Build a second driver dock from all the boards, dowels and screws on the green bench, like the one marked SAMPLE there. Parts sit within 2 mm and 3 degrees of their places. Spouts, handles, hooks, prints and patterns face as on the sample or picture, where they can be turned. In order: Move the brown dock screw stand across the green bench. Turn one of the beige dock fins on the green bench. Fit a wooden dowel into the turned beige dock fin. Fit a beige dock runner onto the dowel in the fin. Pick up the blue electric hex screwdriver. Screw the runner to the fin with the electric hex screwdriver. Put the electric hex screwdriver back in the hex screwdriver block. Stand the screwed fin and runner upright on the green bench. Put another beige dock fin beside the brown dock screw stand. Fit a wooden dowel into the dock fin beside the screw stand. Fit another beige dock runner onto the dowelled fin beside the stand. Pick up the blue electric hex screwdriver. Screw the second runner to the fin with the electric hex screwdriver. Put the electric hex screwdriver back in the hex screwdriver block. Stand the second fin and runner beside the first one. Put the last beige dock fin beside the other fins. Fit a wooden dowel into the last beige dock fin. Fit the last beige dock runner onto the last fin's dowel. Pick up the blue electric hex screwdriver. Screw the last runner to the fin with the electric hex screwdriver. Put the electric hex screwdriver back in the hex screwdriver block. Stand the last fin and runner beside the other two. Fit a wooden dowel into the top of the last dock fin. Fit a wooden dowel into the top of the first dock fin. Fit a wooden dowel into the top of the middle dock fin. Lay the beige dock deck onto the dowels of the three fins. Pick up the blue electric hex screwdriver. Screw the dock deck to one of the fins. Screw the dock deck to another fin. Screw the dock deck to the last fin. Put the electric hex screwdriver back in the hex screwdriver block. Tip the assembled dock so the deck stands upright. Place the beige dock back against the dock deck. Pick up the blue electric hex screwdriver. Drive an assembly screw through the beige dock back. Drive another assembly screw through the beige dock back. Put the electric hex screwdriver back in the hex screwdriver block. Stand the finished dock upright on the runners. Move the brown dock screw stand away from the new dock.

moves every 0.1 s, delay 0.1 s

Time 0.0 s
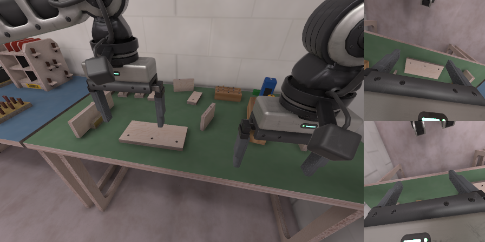C538 R539560295500600500401500515110e607516274 L472552318500600500401500515110e404512301 E508538

hold
R500497500 L500497500
R500491500e500491500 L500491500e500491500
R500483500e500482500 L500483500e500482500
R500476500e500477500 L500476500e500477500
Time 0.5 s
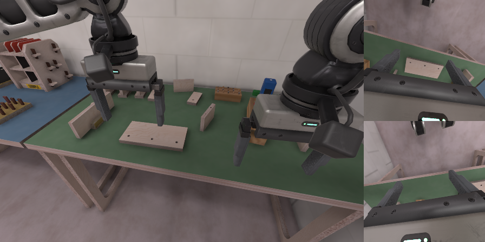C538 R539559295500600500401500515110e607516274 L472551318500600500401500515110e404512301 E508538

R500474500e499477500 L500474500e501477500
R500476500e499478500 L500476500e501478500
R500479500e500479500 L500479500e500479500
R500480500e500479500 L500480500e500479500
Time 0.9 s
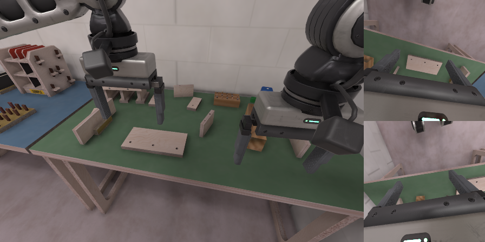C538 R539558295500600500401500515110e607515274 L472550318500600500401500515110e404512301 E508538

R500481500e500480500 L500481500e500480500
R500485500e501482500 L500485500e499482500
Re501489500 Le499489500
R500499500 L500499500
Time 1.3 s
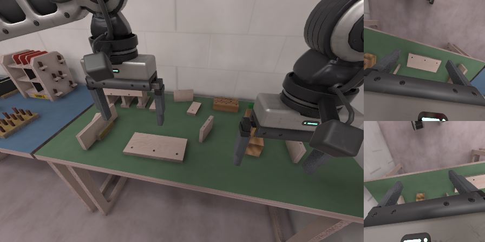C538 R539560295500600500401500515110e607516274 L472552318500600500401500515110e404512301 E508538

hold
hold
hold
hold
L500499501500499500500
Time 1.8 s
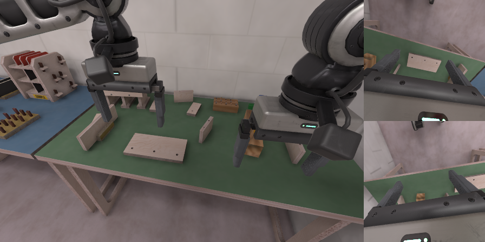C538 R539560295500600500401500515110e607516274 L472552318500600500401500515110e404512301 E508538

L499499502500496500500
L498500503501491499500
L496500505502486499500
L495499506502482498500
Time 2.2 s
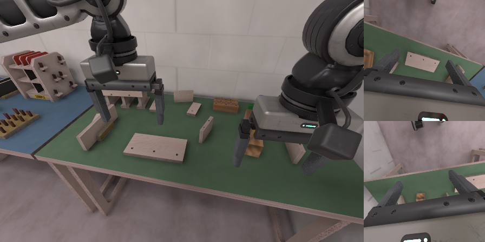C538 R539560295500600500401500515110e607516274 L471551320501600502400501502110e403512300 E508538

L494498508502478497500
L492498510502473497500e491495492
L491498512502469496500
L490498513502466495500
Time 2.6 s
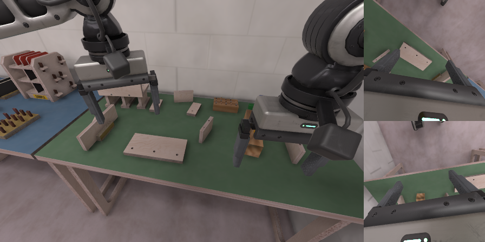C538 R539560295500600500401500515110e607516274 L468551324504600505407506465110e400511297 E508538

L488498514502463495500
L487498514502460494500e488498489
L486497515502458493500e487496487
L485497515501458492500e487498487
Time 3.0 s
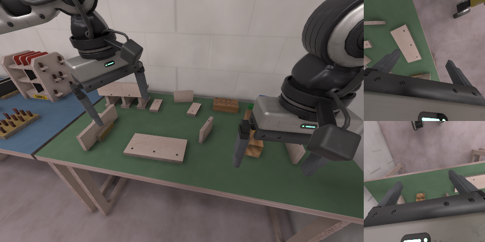C538 R539560295500600500401500515110e607516274 L463550330508599512442514420110e395511293 E508538

L484497515501457491500e488500488
L483497514501457490500e487501487
L483497514501457489500e488501487
L484497514500459489500e489502488
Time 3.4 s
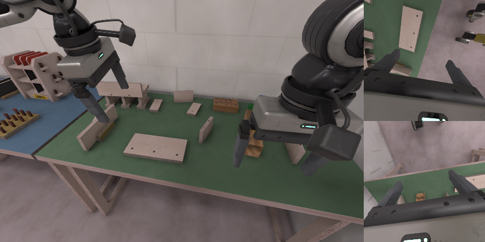C538 R539560295500600500401500515110e607516274 L456549336513597520503520402110e389511287 E508538

L484498513499461489500e490502489
L484497512499463489500e490503489
L485498510500465489500e491502489
L486498509500469490500e492503490
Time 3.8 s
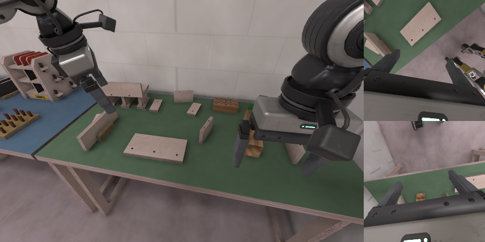C538 R539560295500600500401500515110e607516274 L449548341516595527556514419110e385512283 E508538

L488498508499473491500e493502491
L489498507499476491500e495502493
L491499505499480493500e495501493
L493500504499485494500
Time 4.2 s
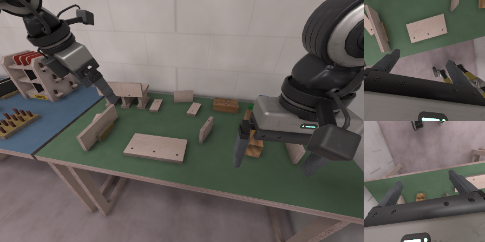C538 R539560295500600500401500515110e607516274 L444547344517593531583504444110e383513279 E508538

L495499503500490496500
L497499502500494498500
hold
L500500500
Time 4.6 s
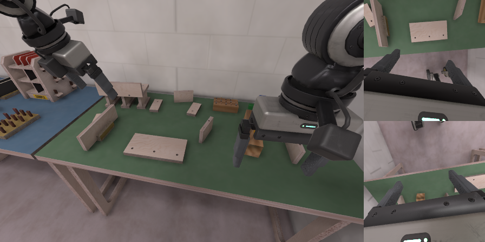C538 R539560295500600500401500515110e607516274 L443547345518593533588500453110e382513279 E508538

hold
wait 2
R501499501500503500500
R503499504501508501500
R506498507502515501500
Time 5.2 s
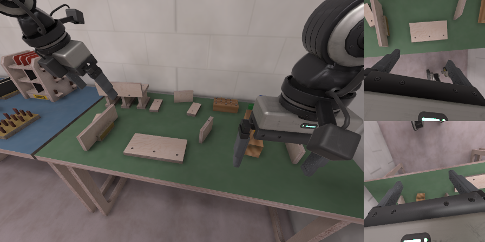C538 R539560295500600500402500518110e607516274 L443547345518593533588500453110e382513279 E508538

R508497510502520501500
R510496512502526502500e507496491
R512496515503531503500e509495488
R515495516503535504500e509496487
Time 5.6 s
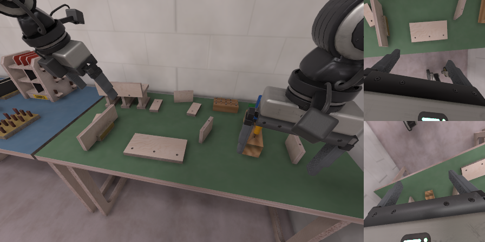C538 R542558300498600503413496549110e610515270 L443547345518593533588500453110e382514279 E508538

R518494518503539505500e510497485
R521494519503543505500e510496484
R523493520504545506500e510496483
R525492520504547508500e511499482
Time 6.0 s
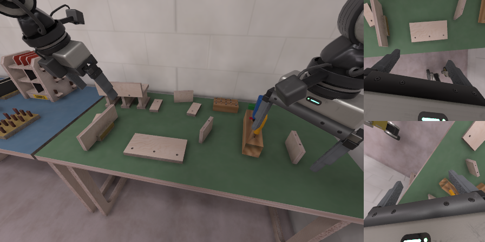C538 R550556307495599510455489589110e614513263 L443547345518593533588500453110e382513279 E508538

R527491519504548509500e511499481
R528491518504548509500e510498481
R529491517504547510500e509499481
R530492515503545511500e509501481
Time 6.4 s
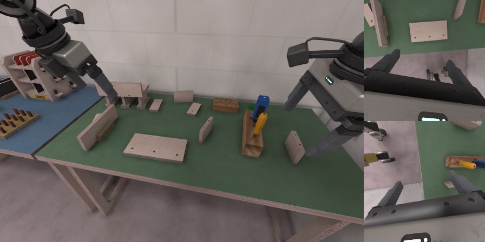C538 R562552315493598521525482595110e619513255 L443547345518593533588500453110e382514279 E508538

R530492514503543512500e508501482
R528493512503540512500e507502484
R526493509503537511500e506502485
R524494508503532510500e505501486
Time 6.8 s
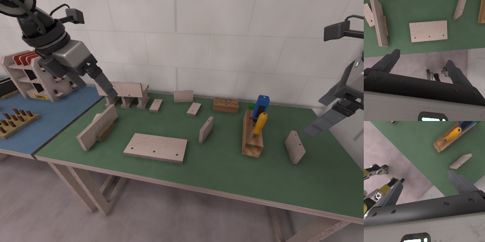C538 R574549321491595530578488562110e622514248 L443547345518593533588500453110e382513279 E508538

R521495506502528509500
R517497505502523508500
R513497503501517506500
R509498502501511504500
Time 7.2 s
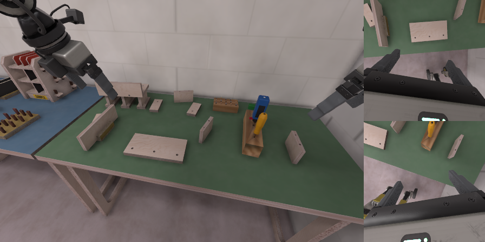C538 R583547323492593536596498527110e623515244 L443547345518593533588500453110e382513279 E508538

R505499501
R501500500500502500500
R500500500
hold
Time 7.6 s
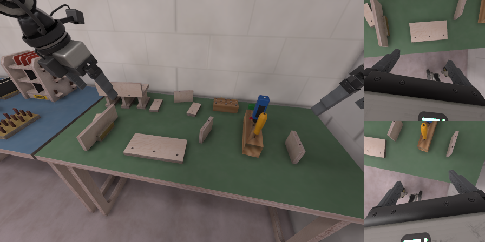C538 R584547324493593537598500520110e624515244 L443547345518593533588500453110e382513279 E508538

hold
R498503495
R495507489
R491513480
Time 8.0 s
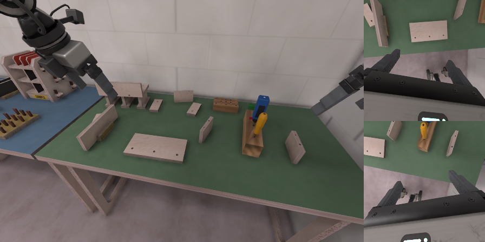C538 R584548322493593537598500520110e624516242 L443547345518593533588500453110e382513279 E508538

R488519471
R485524462
R483526458500499500500
R483525460
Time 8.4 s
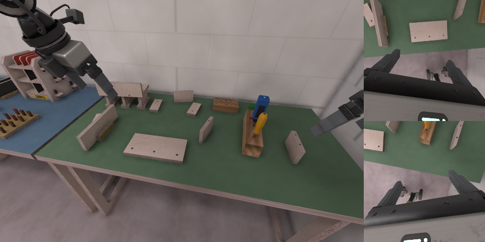C538 R578556309493593537598500520110e627522233 L443547345518593533588500453110e382513279 E508538

R485522466
R490515475
R494509485
R497504493
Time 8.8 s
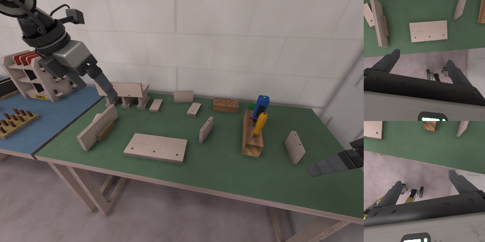C538 R573564296493593537598499520110e628526226 L443547345518593533588500453110e382513279 E508538

hold
hold
hold
B501500498
B503500493
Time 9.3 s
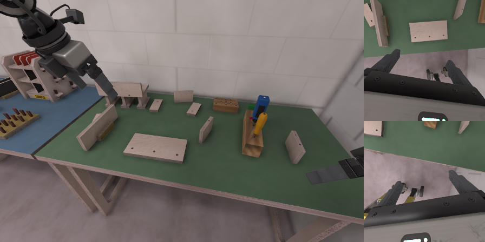C538 R573565295493593537598500520110e628527226 L443547345518593533588500453110e382513279 E508538

B506500486
B509500479
B512500471
R501501500 L501500501 B515499463
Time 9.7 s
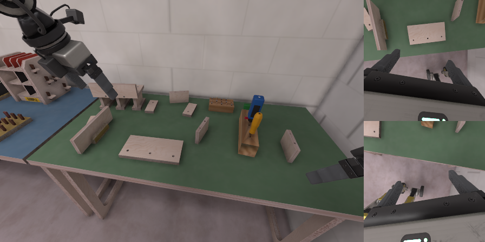C538 R573565295493593537598500520110e628527225 L443547345518593533588500453110e383513281 E508538

B518499456
B520499450
R500500500 L501501500 B523499445
B525499439
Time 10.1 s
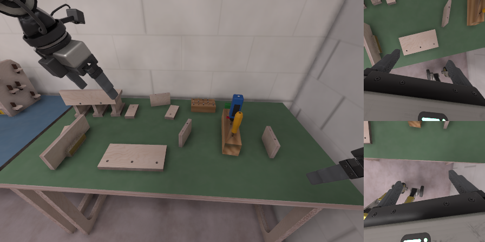C538 R573565295493593537598500521110e628527224 L443547345518593533588500453110e384513283 E508538

B528498434
L501500501 B529498429
R501500500 B531498425
B532498421
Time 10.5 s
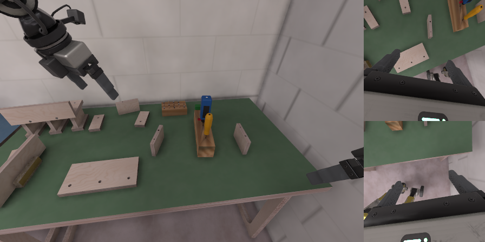C538 R573565295493593537598500521110e628527223 L443547345518593533588500453110e385513284 E508538

B533497418
B534497417
B535497415
B535498415
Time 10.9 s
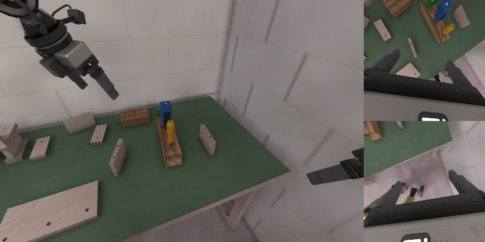C538 R573565295493593537598500521110e628527223 L443547345518593533588500453110e385513285 E508538

B535498414
B535497415
B535497416
B534497419
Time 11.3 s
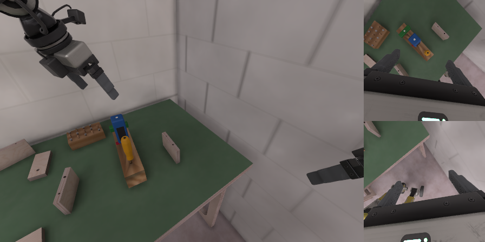C538 R573565295493593537598500521110e629527223 L443547345518593533588500453110e385513284 E508538

B532498421
B531498424
B529498428
B528498433
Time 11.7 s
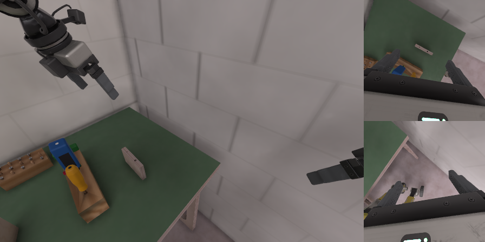C538 R573565295493593537598500521110e628527224 L443547345518593533588500453110e385513284 E508538

B525498438
B523499444
B521499450
L499500499 B518500456
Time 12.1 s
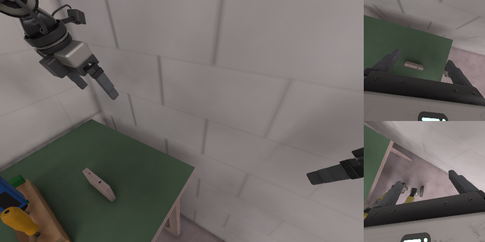C538 R573565295493593537598500521110e628527224 L443547345517593533588500453110e384513282 E508538

B515500462
R499500500 B512500469
L499499499 B510499477
B507500485
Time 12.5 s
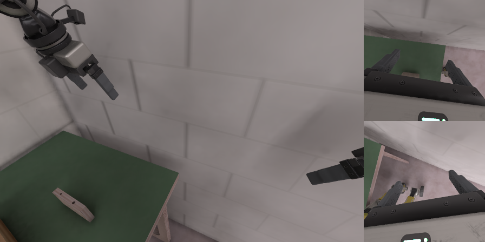C538 R573565295493593537598500521110e628527225 L443547345517593533588500453110e383513280 E508538

B503500492
L499500499
hold
R500500500
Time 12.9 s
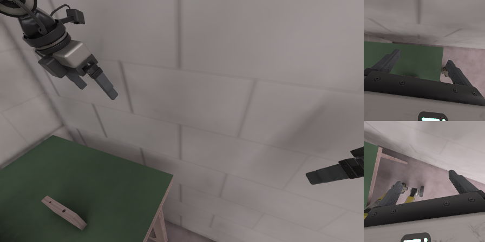C538 R573565295493593537598500521110e628527226 L443547345518593533588500453110e382514279 E508538

hold
hold
hold
E502500
E517502
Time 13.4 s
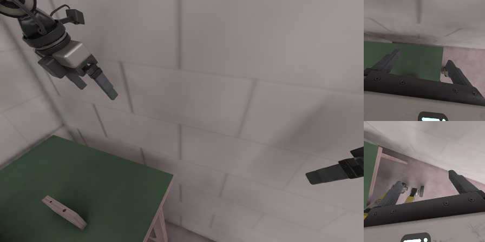C538 R573565295493593537598500520110e628527226 L443547345518593533588500452110e382514279 E508538

E544504
E578508
E610511
E635513
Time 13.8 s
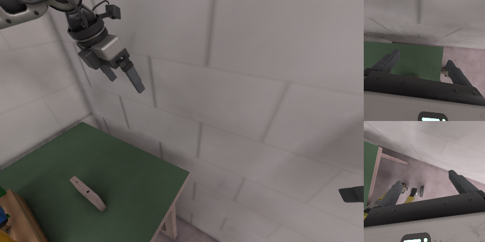C539 R587564274503593537600500494110e622526192 L475547356526593527572500431110e399513308 E524539

E649515
E653515
E645514
E625512
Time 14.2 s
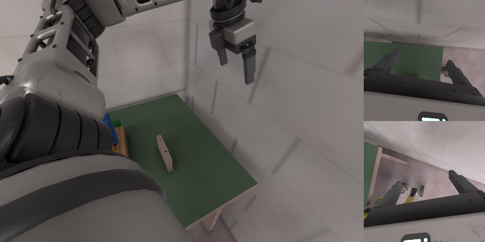C543 R595563213524593528577500436110e575525127 L554545346537593507517500402110e464512352 E560543

E596510
E561506
hold
hold
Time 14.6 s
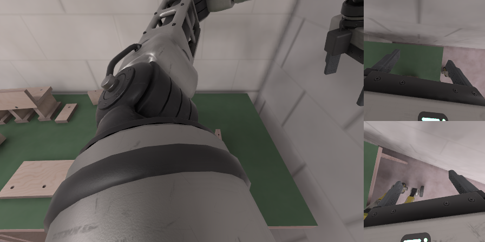C545 R584562183532593519551500414110e537524108 L588545321537593494484500401110e506511357 E579545

hold
hold
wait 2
L499501504499497500500
L498502509498494500500
